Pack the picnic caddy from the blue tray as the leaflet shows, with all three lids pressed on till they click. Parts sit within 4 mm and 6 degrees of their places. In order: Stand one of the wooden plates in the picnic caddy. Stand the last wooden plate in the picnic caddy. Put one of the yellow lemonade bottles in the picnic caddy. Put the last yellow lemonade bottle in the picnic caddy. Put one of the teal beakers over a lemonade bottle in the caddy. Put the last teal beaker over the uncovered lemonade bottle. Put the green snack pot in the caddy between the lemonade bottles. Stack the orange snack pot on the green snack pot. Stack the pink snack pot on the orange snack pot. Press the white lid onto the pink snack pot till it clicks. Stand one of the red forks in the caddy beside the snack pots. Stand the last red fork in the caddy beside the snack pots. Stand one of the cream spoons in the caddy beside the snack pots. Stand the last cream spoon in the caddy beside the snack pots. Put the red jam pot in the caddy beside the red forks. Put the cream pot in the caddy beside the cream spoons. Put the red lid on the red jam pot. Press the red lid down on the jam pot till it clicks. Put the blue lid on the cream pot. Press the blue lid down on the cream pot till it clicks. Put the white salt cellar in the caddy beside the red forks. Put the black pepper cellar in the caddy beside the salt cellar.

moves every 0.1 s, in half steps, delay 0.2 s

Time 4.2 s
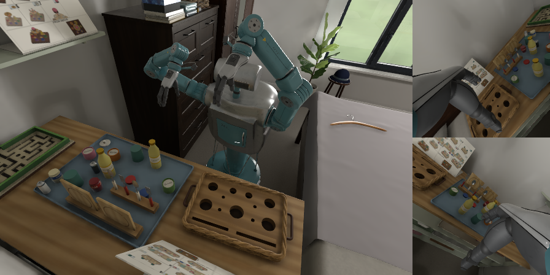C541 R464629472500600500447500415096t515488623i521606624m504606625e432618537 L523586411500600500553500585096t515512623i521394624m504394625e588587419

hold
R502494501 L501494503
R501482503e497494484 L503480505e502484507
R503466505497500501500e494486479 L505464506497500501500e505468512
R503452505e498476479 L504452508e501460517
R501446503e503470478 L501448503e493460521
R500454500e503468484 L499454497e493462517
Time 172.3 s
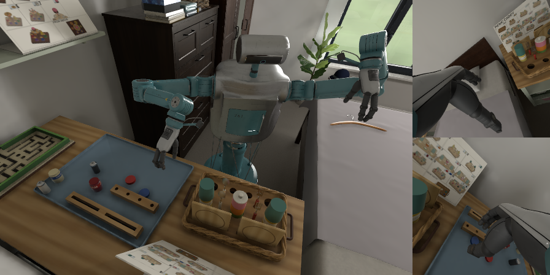C541 R467646384498600495444495418053t515513625i521581626m504581626e435613462 L642594409500600500503500600096t515512623i521394624m504394625e689595459

R396514505503512499500
R394516502503510499500
R395516500503510499500
R394514498502512501500
R395514494502512501500
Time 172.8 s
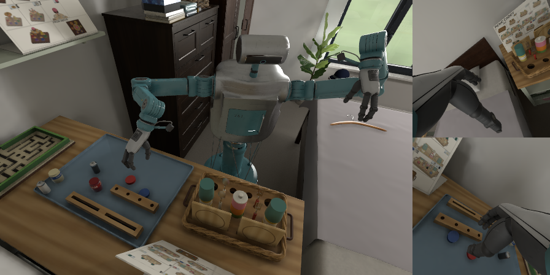C541 R438650385499600498436498424053t515513625i521581626m504581626e431617474 L642594409500600500503500600096t515512623i521394624m504394625e689595459

R396516492502510501500
R396516490500508500500
R397520486500508500500e502496486
R400526485502508501500
R410536486500508500500
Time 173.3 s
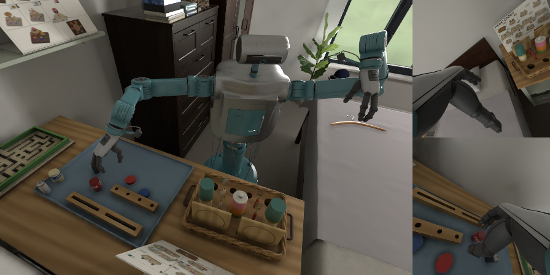C541 R410655383500600500429500430053t515513625i521581626m504581626e431617473 L642594409500600500503500600096t515512623i521394624m504394625e689595459

R425550491500506500500
R452552493
R475548494
R490530497
hold
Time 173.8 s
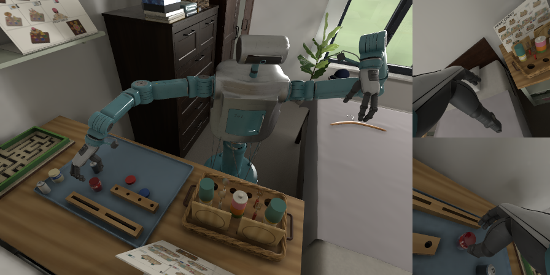C541 R393667381500600500426500433053t515513625i521581626m504581626e432619467 L642594409500600500503500600096t515512623i521394624m504394625e689595459

hold
hold
hold
hold
R500520500t500507500i500494500m500494500
R499538502i500489500m500489500
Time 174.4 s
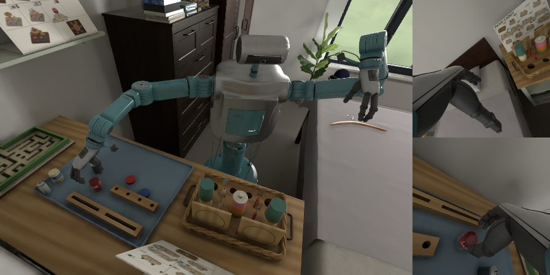C541 R393668381500600500426500433053t515513625i521581626m504581626e432620467 L642594409500600500503500600096t515512623i521394624m504394625e689595459

R499544502t500506500i500493500m500495500
R499536502t500505500i500494500m500494500
R500520500t500504500
Rt500501500i500499500m500499500
Rt500505499i500496499m500499499
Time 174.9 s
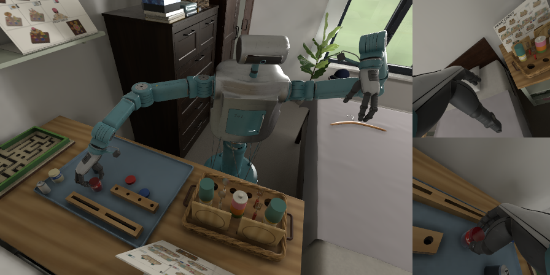C541 R393677381500600500426500433035t515521625i521571626m504571626e432622467 L642594409500600500503500600096t515512623i521394624m504394625e689595459

Rt501512497i499492498m500497498
Rt501515496i499490497m500495498
Rt501513497
R500498500t501513497i500489498m501494499
R500482500t501514497
R502462501
R506438502t501513498i499491498m500495499
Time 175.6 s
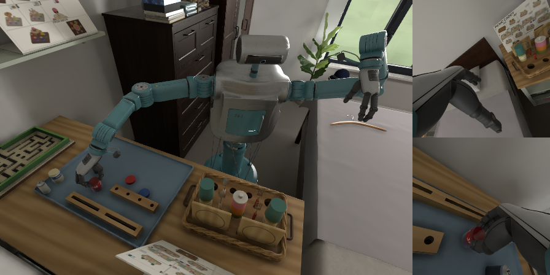C541 R393676381500600500426500433032t515523624i521569625m504570625e432622467 L642594409500600500503500600096t515512623i521394624m504394625e689595459

R515422507t501511498i499492498m500496499
R536416513t501510498i499493498m500497499
R556418522t501507499i500495499m500498499
R574434530t500505499i500496499
R588452534500498500500t500504499i500497499m500499499
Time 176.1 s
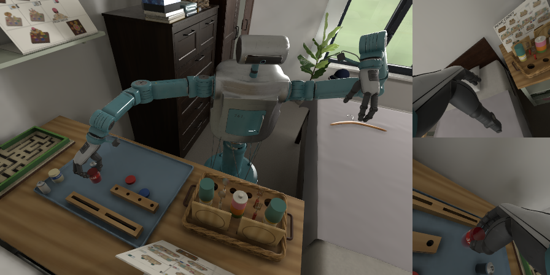C541 R398658383500600500426500433032t515522624i521569625m504570625e431618472 L642594408500600500503500600096t515512623i521394624m504394625e689595459

R597470537501496498500m500499500
R601484538503494499500t501506499
R603492539503494499500t501510498i499494499m500497499
R604496535501492498500t501514497i499491498m500495499
R607498532501490498500
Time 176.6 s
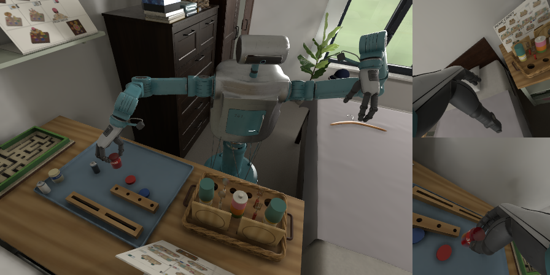C541 R422648393499600500428499430033t515522624i521569625m504570625e429618481 L642594409500600501503499600096t515512623i521394624m504394625e689595459

R609498528503490499500
R608496524503488499500t501512498m501496499
R608496522501486498500t501511498i500492499e503486476
R610496518501484498500t501510499i500493499m501497499e505482466
R612496512501482498500t500509499i500494499e509482452
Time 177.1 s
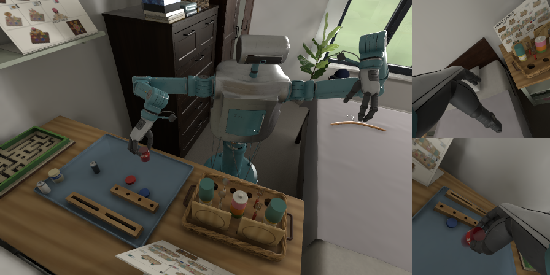C541 R450647401499600499435499424032t515522624i521569625m504569625e429617480 L642594408500600501503499600096t515512623i521394624m504394625e689594459

R610498505503480499500t500507499i499496499m500498499e515482440
R609496499503480499500t500505499i499497499e519478433
R608494496501478498500t500504499i500498499m500499499
R609494495501476498500t500503500m500499500
R609496488501474498500
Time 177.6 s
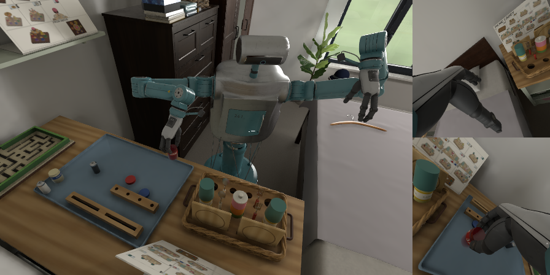C541 R480646403499600500449500414033t515522625i521569625m504570625e434611464 L642594408500600500503500600096t515512623i521394624m504394625e689595459

R608496484501472498500t501508499i499496500m500498500e550478421
R606494477500472500500i499495499e556476423
R603494472500470500500t501506498i499496499e560478429
R603496467501470498500t501504499i500497499
R601494465501468498500t500503499
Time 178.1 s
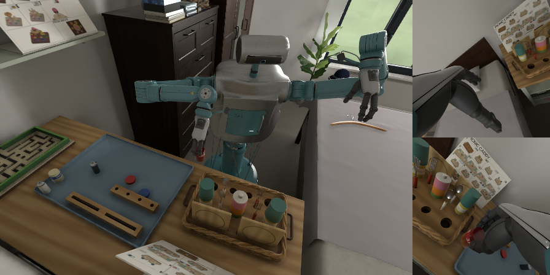C541 R509644399499600500472500404033t515522625i521569625m504570626e448605443 L642594409500600500502500600096t515512623i521394624m504394625e689595459

R601494461500468500500t500505499
R600494456498468499500t500509499i500495499m500497499
R597494451499466497500t501511498i500494499e566492458
R594494448499466497500
R593496445498468499500t500508499
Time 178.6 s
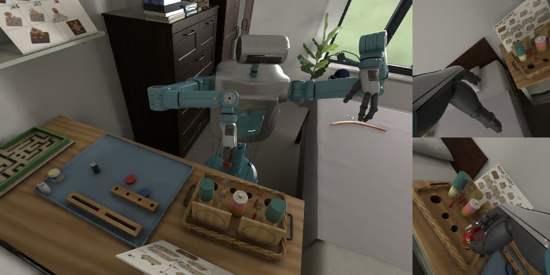C541 R536643389499600501501501400033t515522624i521569625m504570626e467603428 L642594408500600500502500600096t515512623i521394624m504394625e689595459

R593500444498468499500t500507499i499495499
R591506443498468499500t500505499i499496499m501498499
R588516442499470497500t500504499i499497499
R580536446499474497500t500503499
R570554451498478499500t500505499e564530483
